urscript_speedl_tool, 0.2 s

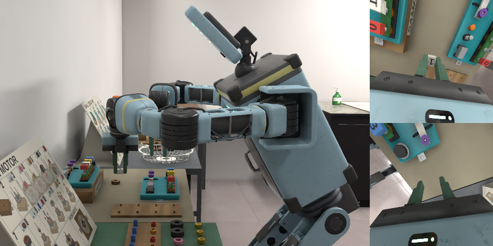R -96 401 1701, 0 100 0, -99 0 16, 40. L -203 389 1415, -3 98 17, 99 1 14, 19. Base. Camera 1297, 0 16 99, 100 -2 0

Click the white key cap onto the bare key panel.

speedl(in_tool([-0.080, 0.034, 0.042, -0.01, 0.00, -0.66]), a=5) # right
rq_move(162) # right
speedl(in_tool([0.079, 0.197, 0.015, -0.35, 0.00, 1.93]), a=5) # left
rq_move(254) # left
set_base([0.000, 0.000, 0.00])
